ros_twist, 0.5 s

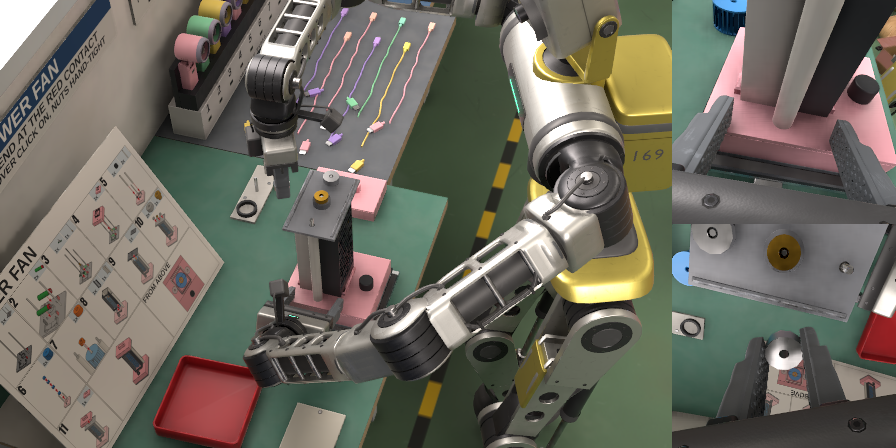R 462 -2 272, 1 1 -100, -9 100 1, 25. L 426 66 60, -35 -84 -41, -93 38 0, 73. Base. Camera 413 1163 1459, -2 -67 -74, -100 7 -4

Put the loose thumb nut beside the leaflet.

right_twist: {linear: {x: 0.034, y: -0.041, z: -0.015}, angular: {x: 0.00, y: 0.00, z: -0.70}}
right_gripper: {position: 0.000}
left_twist: {linear: {x: 0.000, y: 0.000, z: 0.000}, angular: {x: 0.00, y: 0.00, z: 0.00}}
left_gripper: {position: 0.073}
cmd_vel: {linear: {x: 0.000, y: 0.000}, angular: {z: 0.000}}
